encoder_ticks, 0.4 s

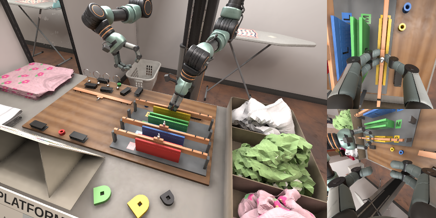R joints 29 -7 67 37 -103 82, 527 -27 1055, -18 66 -73, 25 -69 -68, 36, tips 0 -27 129, 12 26 131, -12 26 131. L joints 14 -1 76 13 -83 15, 525 179 928, 12 -23 -97, -96 -28 -5, 5, tips 0 13 145, 12 -9 146, -12 -9 146. Torso joints 937. Base. Camera 1055 423 1397, -67 -37 -64, -53 85 6
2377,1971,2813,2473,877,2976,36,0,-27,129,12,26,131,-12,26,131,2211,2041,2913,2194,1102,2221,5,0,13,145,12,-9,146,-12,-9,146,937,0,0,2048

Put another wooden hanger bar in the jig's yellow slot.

2374,1966,2802,2361,904,2753,36,0,-27,129,12,26,131,-12,26,131,2208,2041,2940,2194,1080,2229,14,0,17,145,12,-15,147,-12,-15,146,937,0,0,2048
